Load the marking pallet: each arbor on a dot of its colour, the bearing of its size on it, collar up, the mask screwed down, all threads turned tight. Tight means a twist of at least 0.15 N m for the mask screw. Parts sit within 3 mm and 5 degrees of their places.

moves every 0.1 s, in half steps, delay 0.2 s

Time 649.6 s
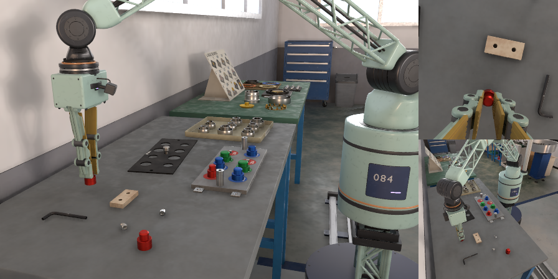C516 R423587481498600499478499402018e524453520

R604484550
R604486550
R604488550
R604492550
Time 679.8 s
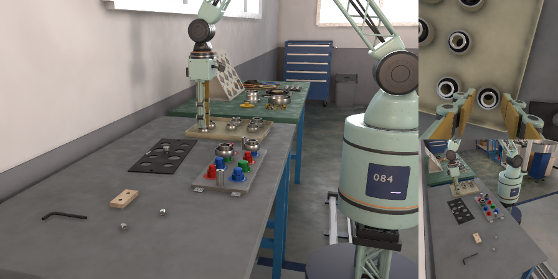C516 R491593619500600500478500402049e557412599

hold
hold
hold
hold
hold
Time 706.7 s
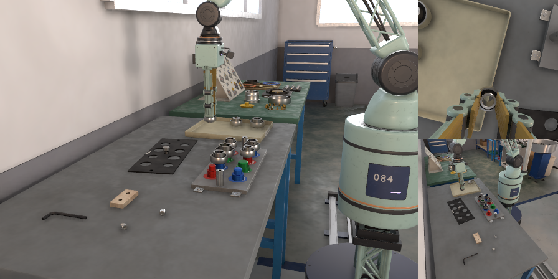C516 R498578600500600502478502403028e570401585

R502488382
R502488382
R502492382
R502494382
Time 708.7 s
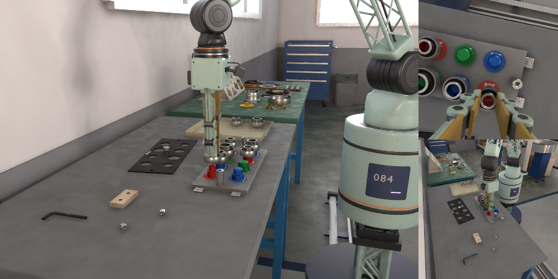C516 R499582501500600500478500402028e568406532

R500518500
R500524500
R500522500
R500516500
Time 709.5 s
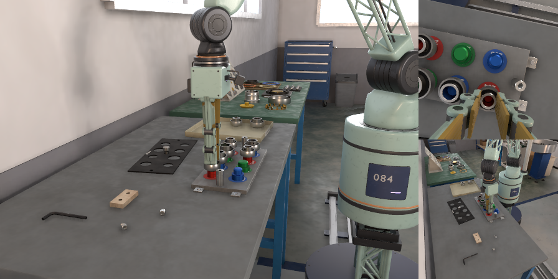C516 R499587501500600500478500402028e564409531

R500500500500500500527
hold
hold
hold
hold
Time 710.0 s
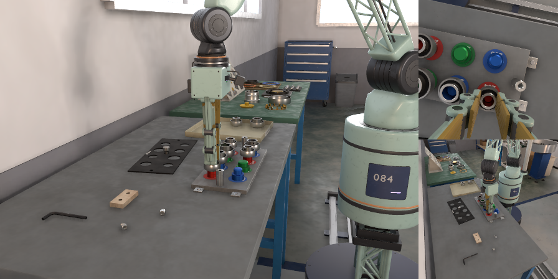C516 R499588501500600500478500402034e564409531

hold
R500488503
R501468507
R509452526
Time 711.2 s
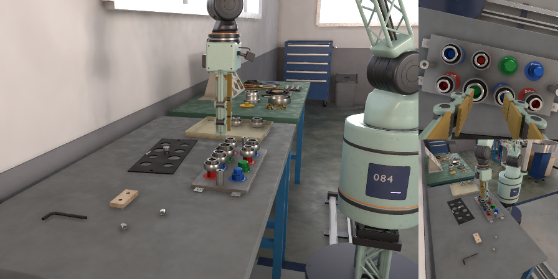C516 R509574530499600498478498402055e579397549

R536502606
R536504606
R535506605
R536508606
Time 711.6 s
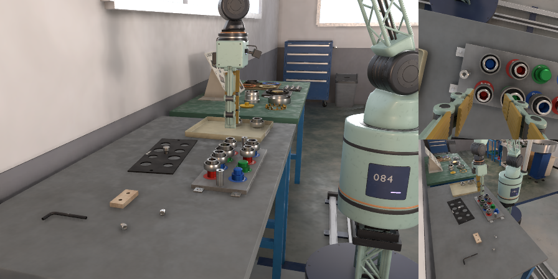C516 R516574552499600498478498403055e584393561

R536508606
R533510606
R527512606
R522514608
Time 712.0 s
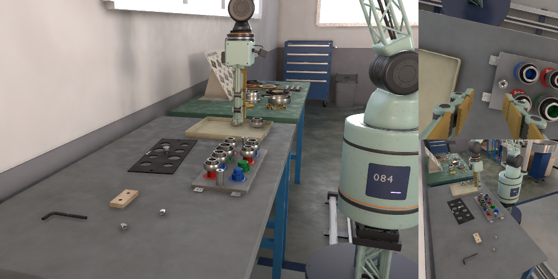C516 R524575574499600498478498403055e587391572

R517514609
R516514610
R520514609
R524516608
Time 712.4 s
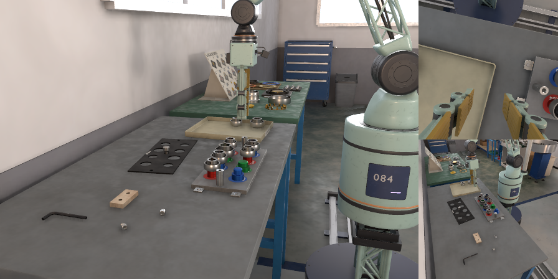C516 R528578596500600497478497402055e587392583

R527518606
R533518606
R539518604
R545520598
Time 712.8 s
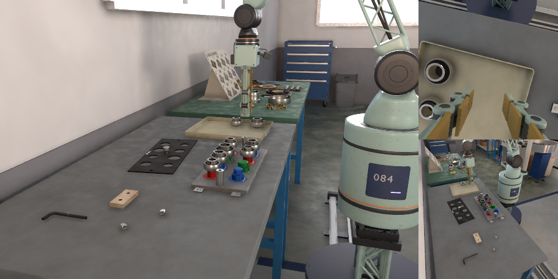C516 R533581618500600497478497402055e587394596

R549522590
R546524572
R536522551
R523516527
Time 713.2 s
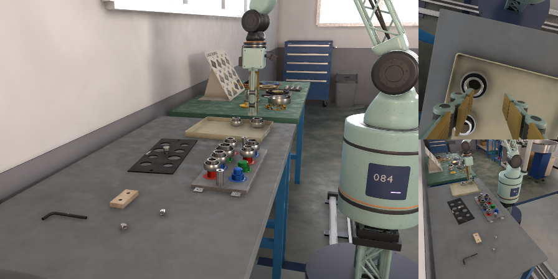C516 R543585637499600498478498403055e589396608

R512508511
hold
hold
R497510500
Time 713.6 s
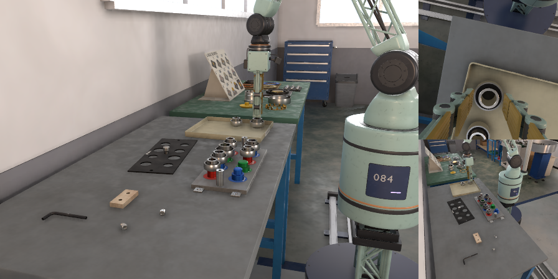C516 R547588642500600499478499402055e589397614

R497520497
R499524498
R500518500
R498510501
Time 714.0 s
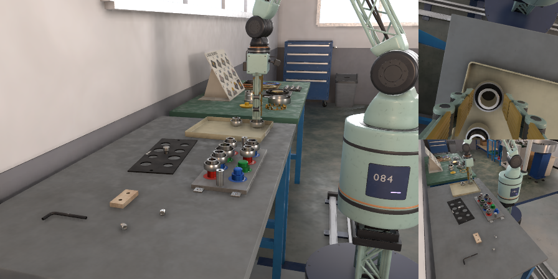C516 R547590642500600500478500402055e587398614

hold
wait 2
R502500499500500500460
R502500499500500500460
R500500500500500500460
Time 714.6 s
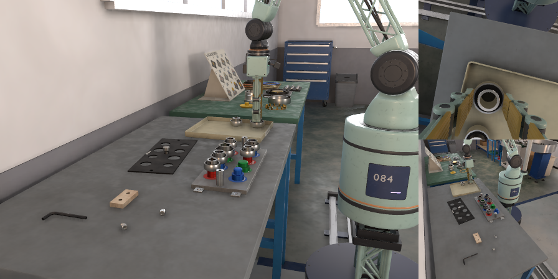C516 R547592642500600500478500402055e585399615

hold
R500500500500500500460
R500500500500500500490
R499496498500500500490
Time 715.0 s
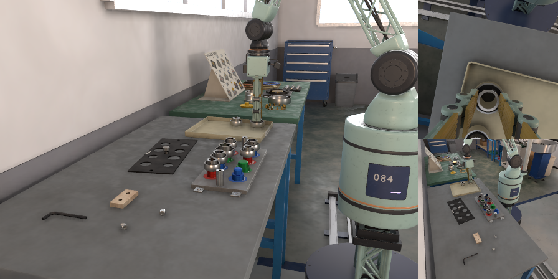C516 R547592642500600500478500402039e585399615

R492482491500500500490
R482462479
R464452452
R452452425
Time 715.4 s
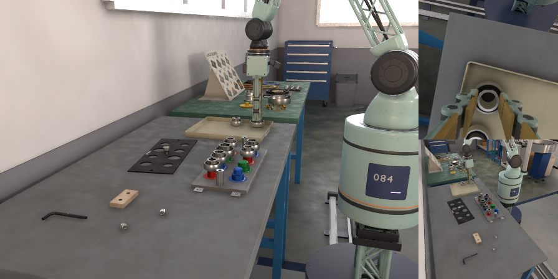C516 R546591641500600500478500402039e586399614

R448458405
R454464397
R460472392
R466474390
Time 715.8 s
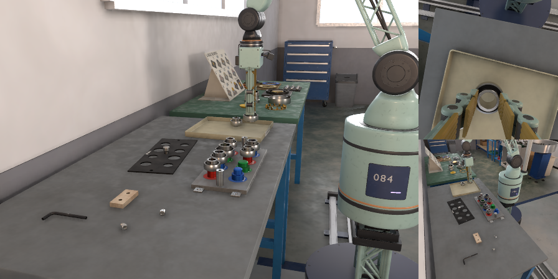C516 R537582628501600502478502403039e588394601

R472476387
R476478386
R483480385
R487482384
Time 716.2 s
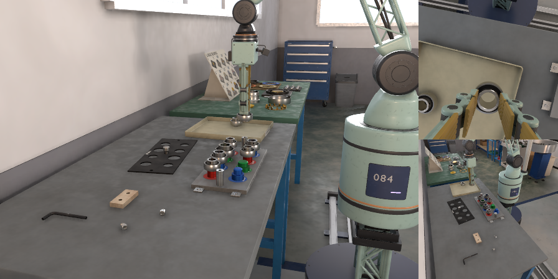C516 R530576605501600503478503403039e589391587

R493484382
R497486384
R505488383
R509490384
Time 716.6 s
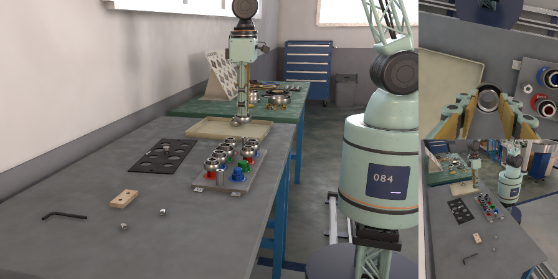C516 R527573581500600503478503403039e592390574

R509492384
R506494384
R496498385
R485502384
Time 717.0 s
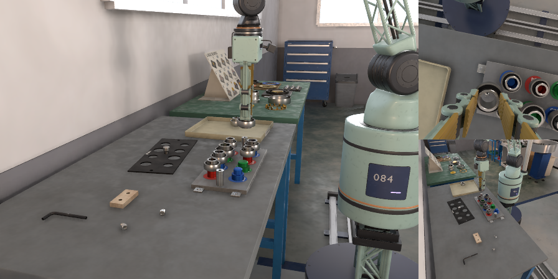C516 R528570557500600503478503403039e594389563

R477508385
R477516385
R478530392
R482540405
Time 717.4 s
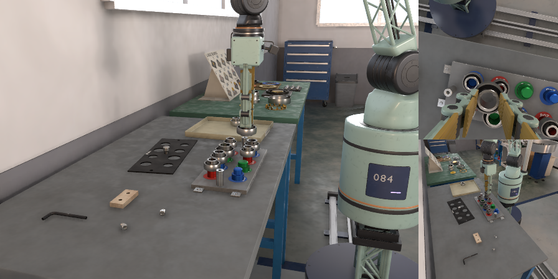C516 R525571534500600503478503403039e591391552

R488544437
R493542467
R497526490
hold
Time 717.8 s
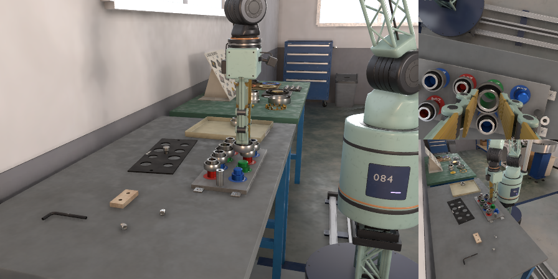C516 R522578514501600503478503403039e583397540

hold
hold
R502508499
R502518499
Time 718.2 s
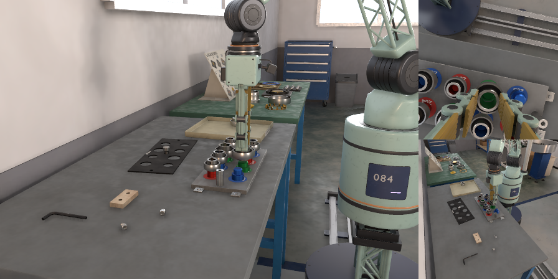C516 R521581513500600500478500403039e580398539

R500524500
R501520502
R500514500
R500510500
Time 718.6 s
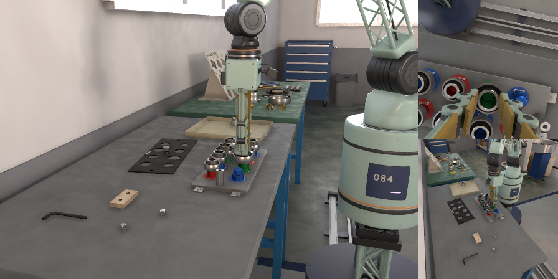C516 R521585513500600500478500402039e578400537

R500504500
hold
hold
R500500500500500500510
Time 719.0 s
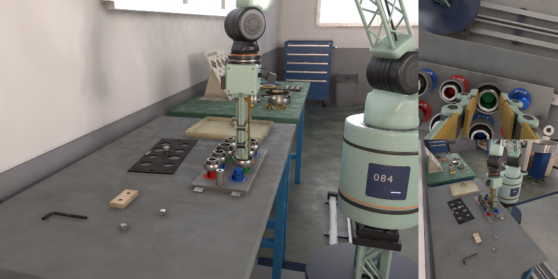C516 R521587513500600500478500402039e576401537

hold
hold
hold
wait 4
R500490503
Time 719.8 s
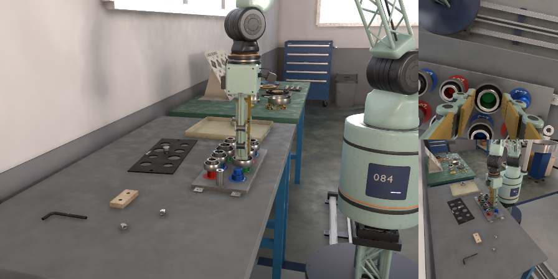C516 R521587513500600500478500402049e576401537

R499470511
R500454537
R502454572
R504464602
R503476614
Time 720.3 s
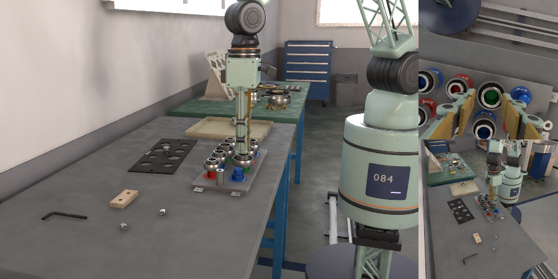C516 R521582516500600500478500402049e580398540

R503486616
R501490618
R504492618
R504496618
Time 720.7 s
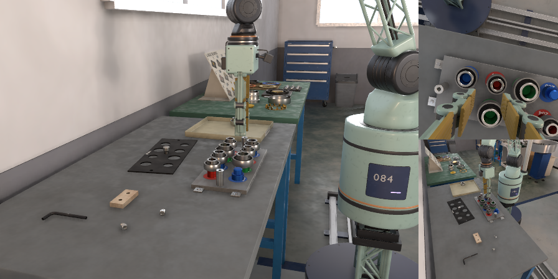C516 R522576538500600498478498402049e585393555

R502498619
R502500619
R502502619
R502504619
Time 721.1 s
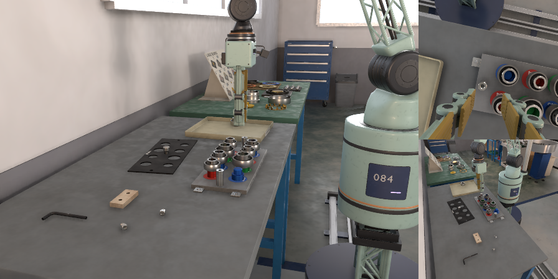C516 R523575562500600497478498403049e587391567

R502508619
R504508618
R504508618
R502510619
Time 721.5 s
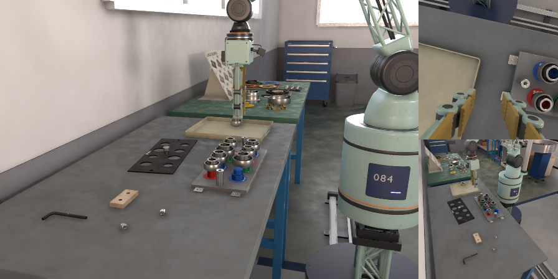C516 R524575587500600497478497403049e587392580

R502514619
R503516616
R504516618
R502518619
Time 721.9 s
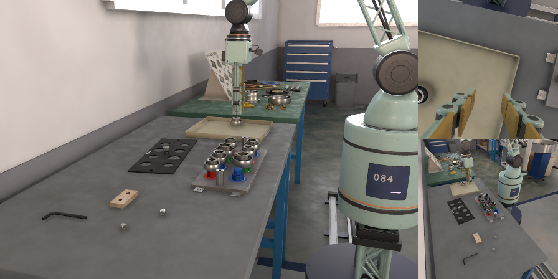C516 R524577611500600497478497403049e585394593

R503526616
R502530609
R502534591
R502534564
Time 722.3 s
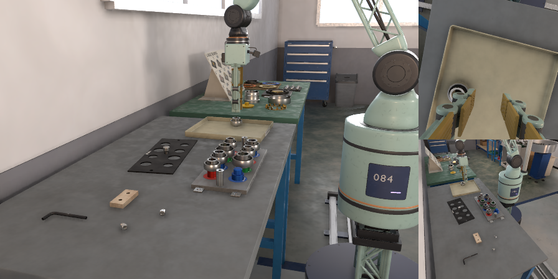C516 R525581635500600498478498403049e583398607

R500528534
R500514513
hold
R500500500503500500500
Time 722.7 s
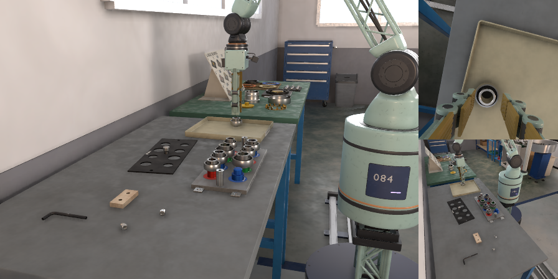C516 R526587649500600498478498403049e579403617

hold
hold
R499512498
R497524497
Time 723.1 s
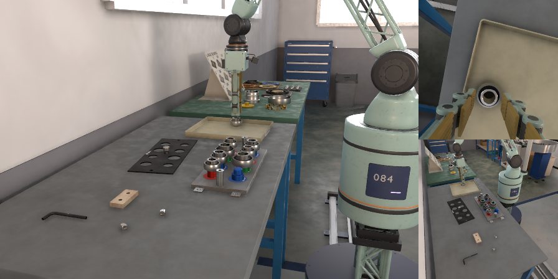C516 R526588649500600500478500403049e578403616

R499528498
R500522500
R500514500
hold
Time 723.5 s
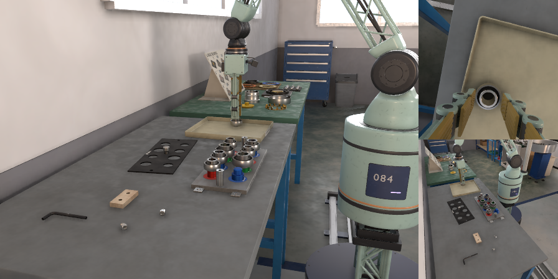C516 R525592649500600500478500402049e576405618

hold
hold
R500500500500500500460
R500500500500500500460
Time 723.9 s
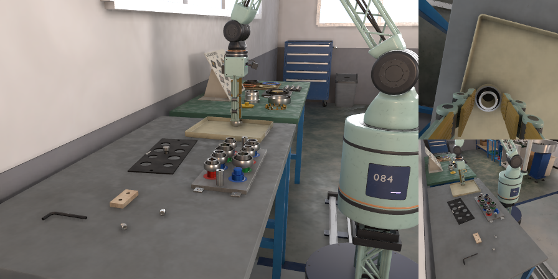C516 R525593649500600500478500403049e574406618

R500500500500500500460
R500500500500500500461
hold
hold
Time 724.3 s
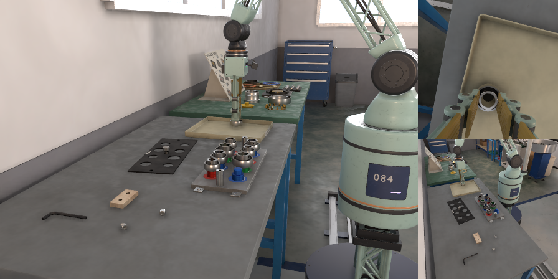C516 R525593649500600500478500403033e574406618

R502496499
R501482489
R499466474
R497456442
R494456413
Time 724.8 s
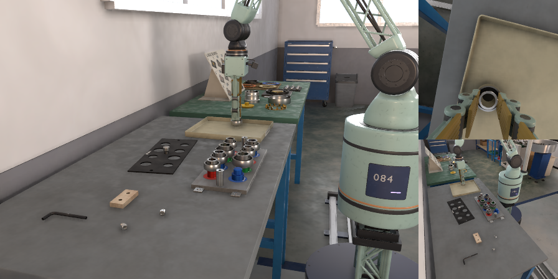C516 R525592648500600500478500403033e575405617

R494462395
R494468392
R494472389
R494474389
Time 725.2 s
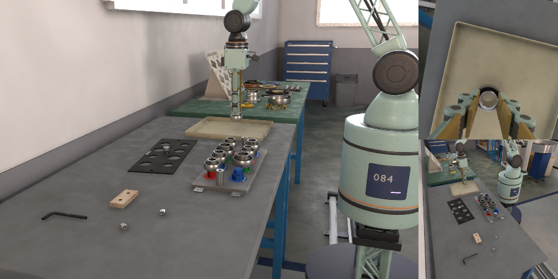C516 R524584633500600502478502403033e580399604

R494476389
R494478389
R493480387
R494482386
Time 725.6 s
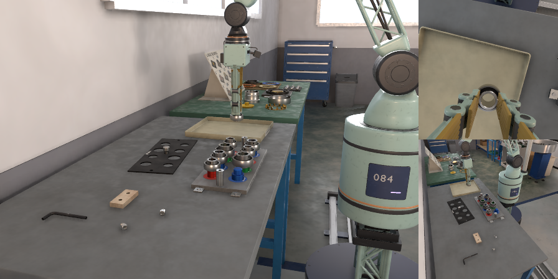C516 R523578607500600502478502403033e585393587

R494484386
R494484386
R493486387
R493488387
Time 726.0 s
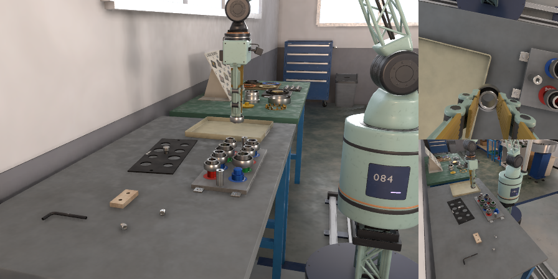C516 R522574587500600502478502403033e587392577

R493490387
R494490386
R494492386
R493494385
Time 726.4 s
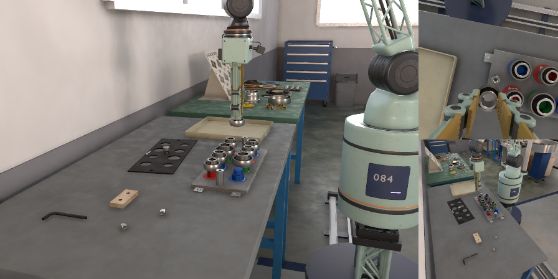C516 R520572560500600502478502403033e588391563

R492498386
R493498385
R492500386
R494504386
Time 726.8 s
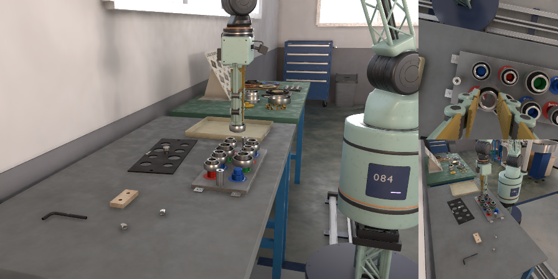C516 R519571540500600502478502403033e588392555

R492512386
R493518387
R492528393
R496538406
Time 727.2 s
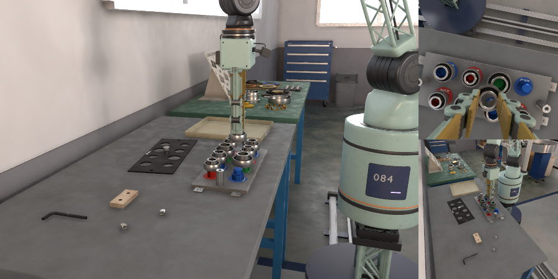C516 R518571517500600502478502403033e585395543

R496542437
R497540466
R497524487
hold
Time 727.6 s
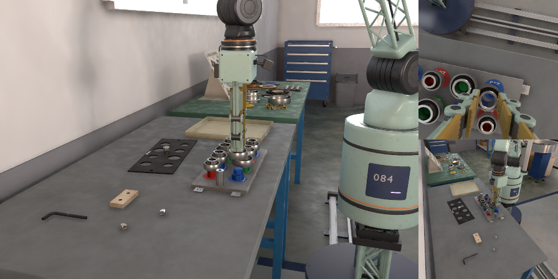C516 R517578498500600502478502403033e579400531

R498498501
hold
R500502500
R500508500
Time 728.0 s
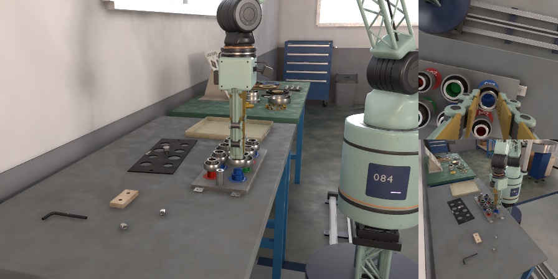C516 R516582496500600500478500403033e577402530

R500516500
R500522500
R500522500
R500518500
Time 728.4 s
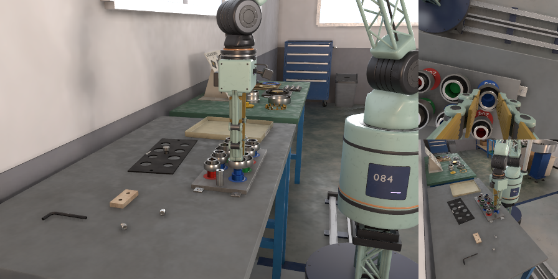C516 R516583496500600500478500403033e576403529

R500510500
hold
R500500500
hold
